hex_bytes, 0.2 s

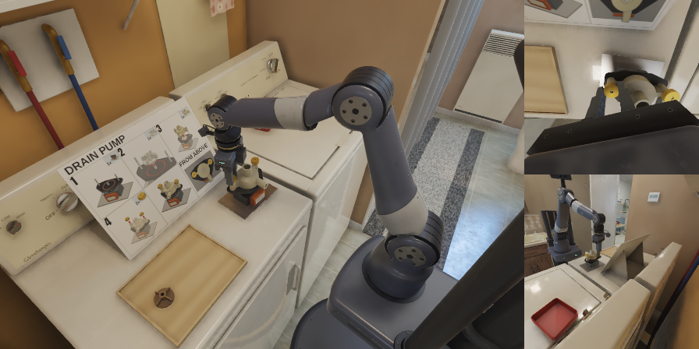R -93 638 662, 0 100 1, 25 0 97, 25. Camera 757, 0 69 73, 100 0 0

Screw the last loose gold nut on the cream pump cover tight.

8008007F48007FF7EAA5E
